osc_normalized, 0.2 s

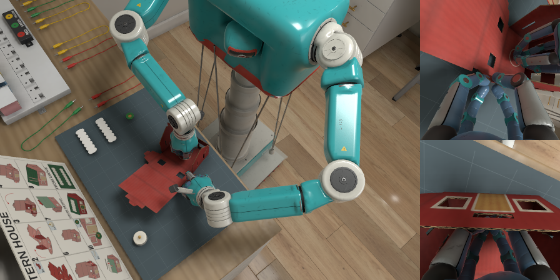R 398 82 22, 3 1 -100, 53 85 2, 0, tips 0 -4 123, 6 0 123, 0 4 123, -6 0 123. L 455 175 42, -19 -66 -73, -8 -73 68, 11, tips 0 14 123, 9 0 121, 0 -11 122, -13 0 122. Base. Camera 707 453 1017, -35 -31 -88, -71 71 4

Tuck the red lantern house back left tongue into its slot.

[0.000, 0.000, 0.000, 0.000, 0.000, 0.000, 1.00, 0.000, 0.000, 0.000, 0.000, 0.000, 0.000, 0.000, 0.000, 0.000, 0.000, 0.000, 0.000, 0.001, -0.003, -0.001, 0.007, -0.005, -0.010, 0.83, 0.000, 0.000, 0.000, 0.000, 0.000, 0.000, 0.000, 0.000, 0.000, 0.000, 0.000, 0.000, 0.000, 0.000, 0.000]
